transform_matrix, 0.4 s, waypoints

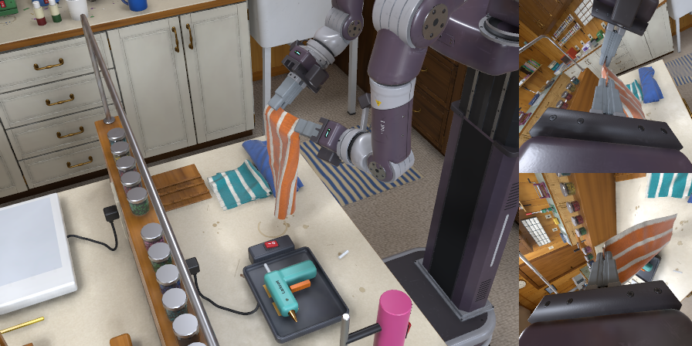R 443 -34 1102, 78 18 -59, -59 -8 -80, 3. L 425 64 1100, 32 -93 -20, -69 -8 -72, 3. Base. Camera 823 925 1780, -25 -72 -64, -93 36 -4
right matrix: 0.195 -0.588 0.785 0.443 -0.980 -0.080 0.183 -0.034 -0.045 -0.805 -0.592 1.102; gripper: 0.003
left matrix: -0.651 -0.690 0.318 0.425 -0.365 -0.084 -0.927 0.064 0.666 -0.719 -0.197 1.100; gripper: 0.003
base: 0.000 0.000 0.000

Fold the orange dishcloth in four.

right matrix: 0.098 -0.635 0.766 0.425 -0.995 -0.046 0.090 -0.034 -0.022 -0.771 -0.636 1.099; gripper: 0.000
left matrix: -0.626 -0.748 0.218 0.415 -0.295 -0.032 -0.955 0.065 0.722 -0.663 -0.201 1.095; gripper: 0.004
